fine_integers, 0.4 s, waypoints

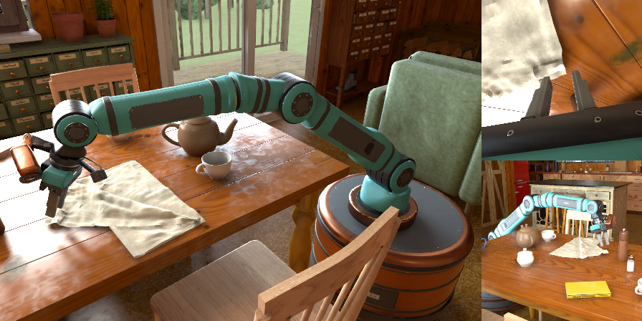R 1170 121 816, 39 -3 -92, 32 94 10, 30. Camera 979 909 1331, -29 -82 -49, -94 33 0
116985,12111,81603,4719,26998,540,3000

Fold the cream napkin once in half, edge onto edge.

118389,11020,79344,5955,25057,-1667,3000
